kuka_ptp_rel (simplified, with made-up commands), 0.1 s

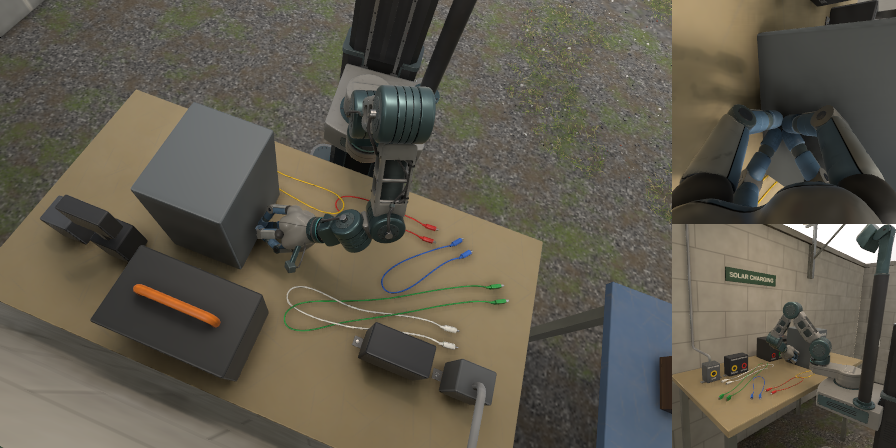R joints -11 -7 33 126 60 28 128, 516 -154 58, -4 -81 -58, -73 -37 58, 6, tips 0 -15 158, 10 0 154, 0 9 154, -16 0 157. Torso joints 538. Base. Camera 858 50 922, -43 -4 -90, -26 96 9

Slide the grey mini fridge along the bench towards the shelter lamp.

PTP_REL {A1 -0.13, A2 -0.01, A3 -0.01, A4 0.03, A5 0.08, A6 0.09, A7 0.07}
GRIP(15.2)
SET_index({index_x 1.8, index_y 0.0, index_z 0.7})
SET_middle({middle_x 0.0, middle_y 1.2, middle_z -0.1})
